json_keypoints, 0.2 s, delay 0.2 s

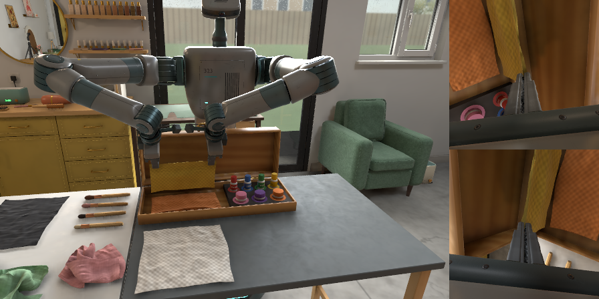R 333 -280 150, -58 -1 -82, 82 1 -58, 2. L 330 -72 150, -58 0 -82, -82 -1 58, 2. Base. Camera 1376 -188 600, -92 15 -36, 15 99 1
{"right": {"points": [402.6, -279.0, 248.3, 324.3, -280.2, 156.7, 342.6, -280.1, 143.8]}, "left": {"points": [399.3, -71.7, 247.9, 321.0, -72.1, 156.3, 339.4, -71.9, 143.4]}, "base": [0.0, 0.0, 0.000]}

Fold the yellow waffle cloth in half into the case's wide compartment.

{"right": {"points": [403.0, -278.7, 244.2, 325.2, -280.0, 152.3, 342.3, -279.9, 140.2]}, "left": {"points": [399.8, -70.7, 244.2, 322.0, -71.1, 152.3, 339.2, -70.9, 140.1]}}
